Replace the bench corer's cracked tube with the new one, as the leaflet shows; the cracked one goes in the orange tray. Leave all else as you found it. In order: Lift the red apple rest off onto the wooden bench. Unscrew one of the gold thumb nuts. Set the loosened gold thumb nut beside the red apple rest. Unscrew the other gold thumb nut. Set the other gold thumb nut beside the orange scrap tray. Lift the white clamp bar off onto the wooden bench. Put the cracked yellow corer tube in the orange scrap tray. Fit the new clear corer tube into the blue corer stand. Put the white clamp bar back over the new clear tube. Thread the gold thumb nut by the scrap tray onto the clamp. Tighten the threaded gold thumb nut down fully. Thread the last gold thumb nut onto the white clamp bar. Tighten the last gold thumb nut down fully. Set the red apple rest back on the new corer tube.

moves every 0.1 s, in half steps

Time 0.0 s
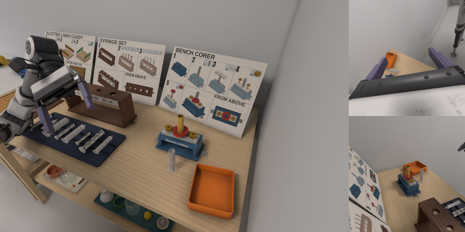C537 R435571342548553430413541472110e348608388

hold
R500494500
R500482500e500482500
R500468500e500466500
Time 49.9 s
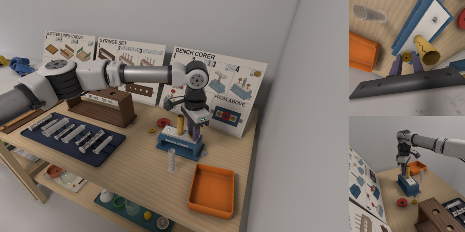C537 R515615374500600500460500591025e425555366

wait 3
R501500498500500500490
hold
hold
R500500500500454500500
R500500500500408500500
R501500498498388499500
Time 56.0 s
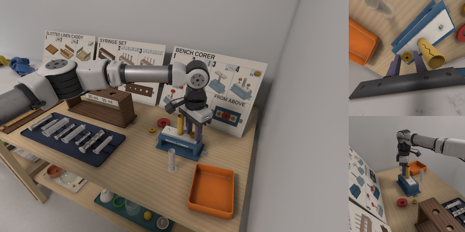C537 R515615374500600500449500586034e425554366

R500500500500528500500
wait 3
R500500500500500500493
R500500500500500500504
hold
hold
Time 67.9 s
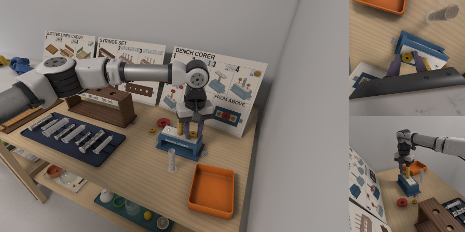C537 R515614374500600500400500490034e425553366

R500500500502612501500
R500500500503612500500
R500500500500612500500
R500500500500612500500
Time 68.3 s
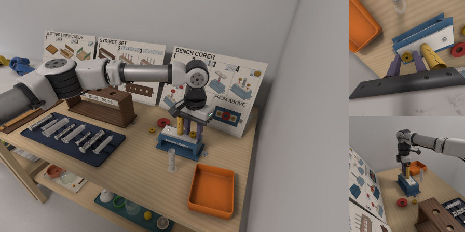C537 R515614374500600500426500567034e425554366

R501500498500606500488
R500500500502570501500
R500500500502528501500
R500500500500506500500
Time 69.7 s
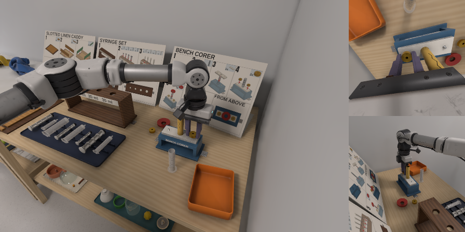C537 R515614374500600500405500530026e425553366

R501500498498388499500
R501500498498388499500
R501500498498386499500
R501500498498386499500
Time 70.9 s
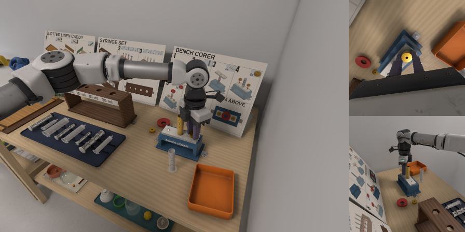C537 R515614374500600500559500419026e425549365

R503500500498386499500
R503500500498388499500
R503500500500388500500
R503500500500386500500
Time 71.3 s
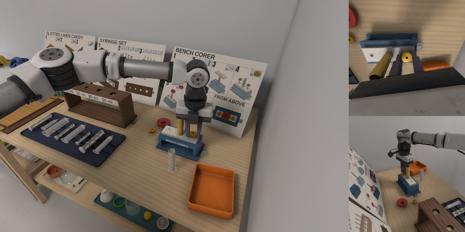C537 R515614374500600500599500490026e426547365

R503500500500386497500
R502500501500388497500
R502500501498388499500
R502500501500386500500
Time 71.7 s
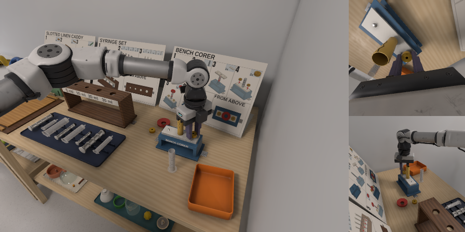C537 R515614374500600500574500567026e426544364

R503500500500394500510
R503500500500432500508
R502500501500480500500
R500502500500540500500
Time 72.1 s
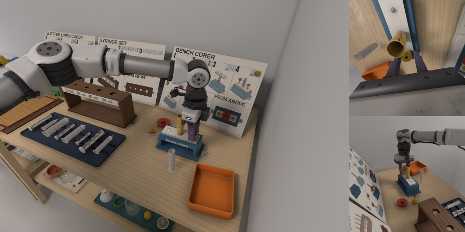C537 R515614374500600500546500589035e427542363

R498500499500586500500
R500500500500608500500
R499500502500612500500
R499500502500614500500
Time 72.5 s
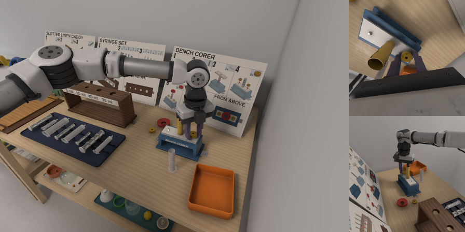C537 R515614374500600499595500530034e426545364

R500500500501614498500
R500500500503612500500
R500500500502612501500
R500500500502612501500
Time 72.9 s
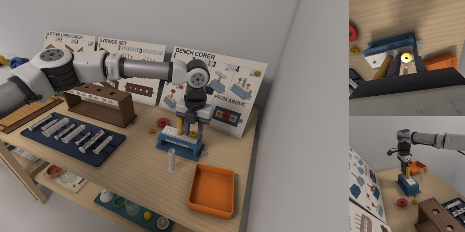C537 R515614374500600500586500449034e426547365

R500500500500612500500
R499500502500614500500
R499500502500614500500
R500500500500612500500
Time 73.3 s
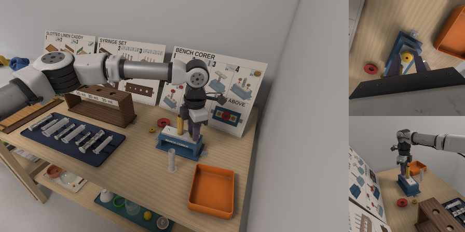C537 R515614374500600500520500402034e425549365

R501502498502612501500
R500502500502612501500
R500500500500614500500
R500498500500614500500
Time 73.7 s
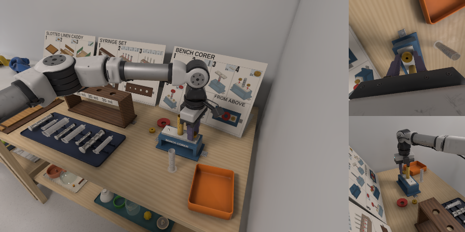C537 R515614374500600500441500420034e425551366

R500500500500612500500
R500502500500612500500
R500500500500612500500
R500498500502614501500
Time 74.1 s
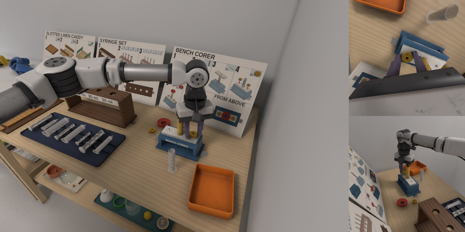C537 R515614374500600500401500490034e425553366

R500500500503606500488
R500500500500568500500
R500500500500528500500
hold
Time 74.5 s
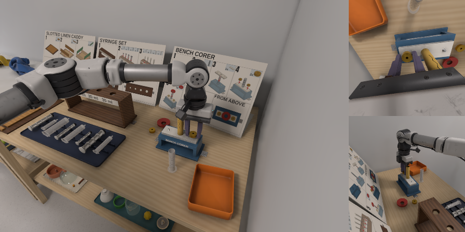C537 R515614374500600500405500531026e425553366

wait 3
R501500498500500500493
R501500498500500500504
hold
hold
R503500500500454500500
R503500500498408499500
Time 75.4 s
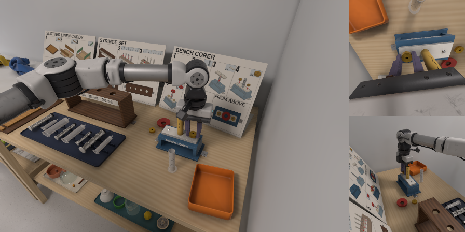C537 R515614374500600500402500519026e425553366

R503500500498388499500
R501500498498386499500
R503500500498386499500
R503500500498386499500
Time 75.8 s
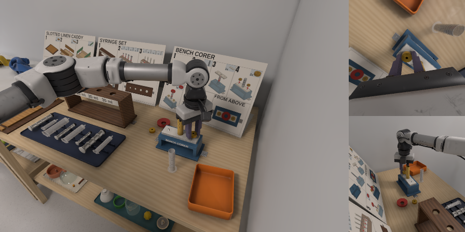C537 R515614374500600500419500441026e425552366

R503500500498386499500
R503500500498386499500
R503500500500386500500
R503500500500386500500
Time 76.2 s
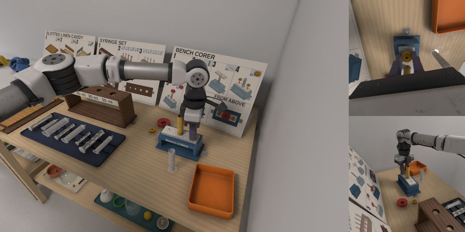C537 R515614374499600500490500401026e426550365

R503500500500386497500
R503500500500386497500
R503500500498386499500
R503500500498386499500
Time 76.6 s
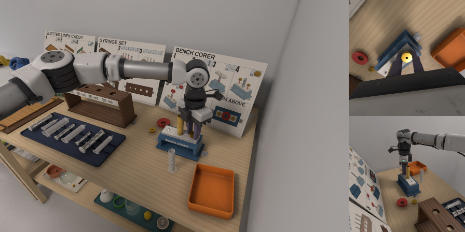C537 R515614374500600500567500426026e426548365

R503500500498386499500
R503498500498386499500
R503498500500386497500
R503498500501386498500
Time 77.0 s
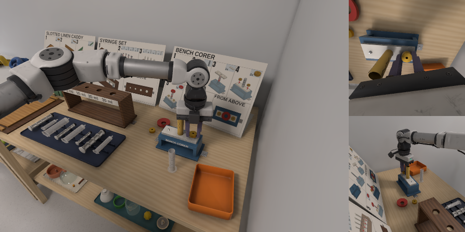C537 R515614374500600500600500500026e426546365

R503496500498386499500
R502496501498386499500
R500496500498388499500
R501498498500394500500
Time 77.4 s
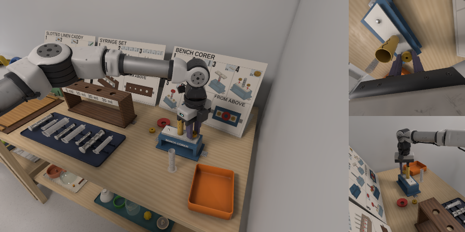C537 R515613374500600500567500575026e426543364

R502498501500434500500
R500498500500476500500
hold
R500500500
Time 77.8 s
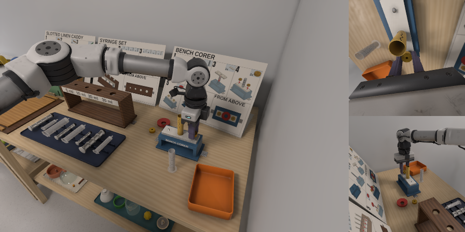C537 R515613374500600500542500591026e426542363

hold
R500496500
R501492498500502500500
R510484488500512500500
R523484475500530500500
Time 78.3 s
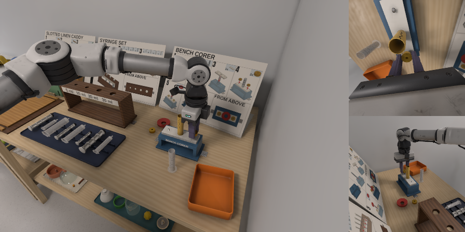C537 R516611373500600500545500589026e427542363

R538494461500560500500
R545510452502586501500
R547528450502598501500
R544542456501602498500
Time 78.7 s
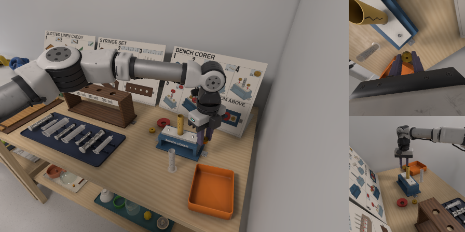C537 R525613363499600500586501551026e435545358

R534558466501602498500
R522566477501598498500
R513564487500576500500
R505556497500550500500
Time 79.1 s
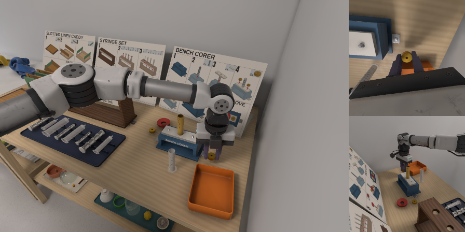C537 R530626358500600500599500485026e441554355

R501540498500524500500
R501524498
R500512500
R499506502500500500513
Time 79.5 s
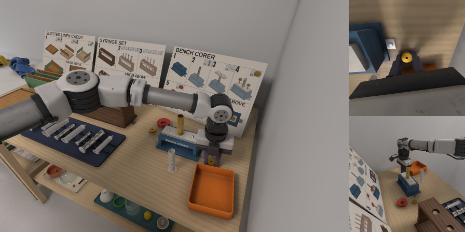C537 R530632358500600500597500475026e442558355

hold
hold
hold
hold
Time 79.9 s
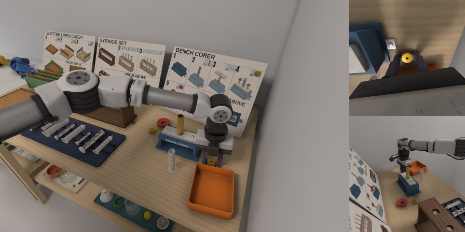C537 R530633358500600500597500474039e442558355

R500500500
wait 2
R500482500
R500462500500502497503
R500438500498518490500
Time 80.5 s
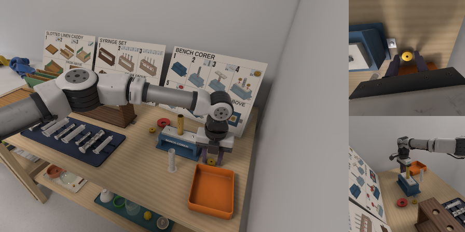C537 R530629358500600500597500474039e441556355

R500422503494538482506
R500416513495558472500
R495422522497572463504
R486438538502578457500
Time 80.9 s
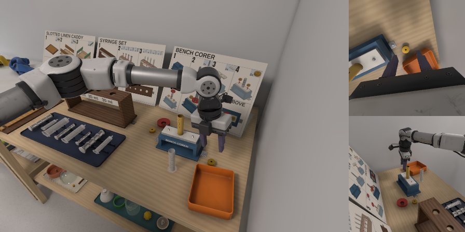C537 R530612360519598493577481439049e429550363

R476454553505578454504
R465468560511576452500
R455478556517574449504
R444482545522572448500
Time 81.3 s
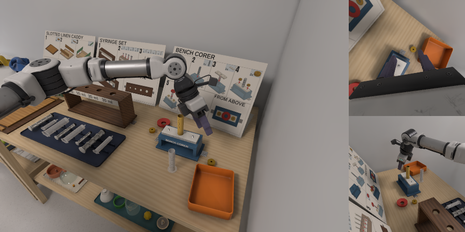C537 R523604372545587481523469408057e407558374

R436484533527568447504
R432494522529562446500
R433508514530554449500
R454526508524538462500
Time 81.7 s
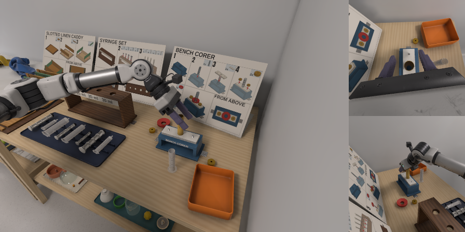C537 R509603377566570472470491405061e383575377

R476540504514522478500
R492538501
R497524500501502498500
R500512500
